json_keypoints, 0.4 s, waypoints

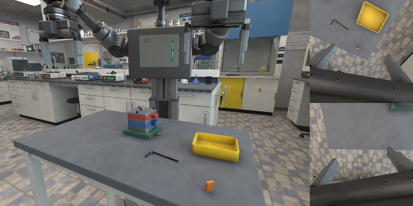R 539 -243 285, 0 0 -100, 0 100 0, 110. L 588 223 283, 0 0 -100, 0 100 0, 110. Camera 1000 169 267, -95 -21 -23, -21 98 0
{"right": {"points": [538.9, -242.4, 405.4, 538.8, -307.7, 285.5, 538.8, -177.7, 285.2]}, "left": {"points": [588.1, 223.5, 402.7, 588.0, 288.2, 282.5, 588.0, 158.2, 282.8]}}

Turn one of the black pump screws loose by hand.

{"right": {"points": [520.9, -281.6, 404.7, 516.5, -346.4, 284.7, 525.1, -216.7, 284.7]}, "left": {"points": [601.5, 180.2, 403.8, 605.7, 245.1, 283.8, 597.0, 115.4, 283.8]}}
